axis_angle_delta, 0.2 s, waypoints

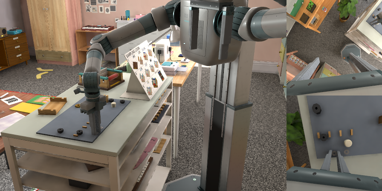R 594 -107 19, 0 0 -100, -86 -52 0, 21. L 383 420 495, 0 0 -100, 0 -100 0, 128. Base. Camera 923 1087 698, -41 -83 -38, -89 45 -2

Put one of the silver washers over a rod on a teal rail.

right position: -0.1 0.0 0.3; rotation: 0.05 1.00 0.07 0.2; gripper: 0.0
left position: 0.1 0.0 0.0
base: 0.0 0.0 0.0
